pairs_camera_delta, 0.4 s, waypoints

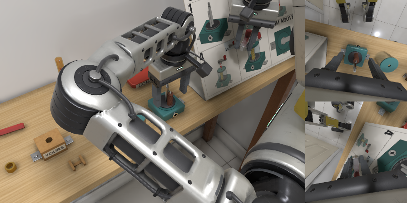R 248 -155 791, -1 69 72, -96 -21 18, 23. L 46 -17 756, -1 69 72, -81 42 -41, 76. Base. Camera 606, 1 -69 -73

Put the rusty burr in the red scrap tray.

R: position x=+0 y=+0 z=+0 grip=-23 | L: position x=+0 y=+1 z=+1 rotation rx=+0.3 ry=+0.4 rz=+0.3 grip=-40 | base forward=+0 left=+0 turn_left=+0.0
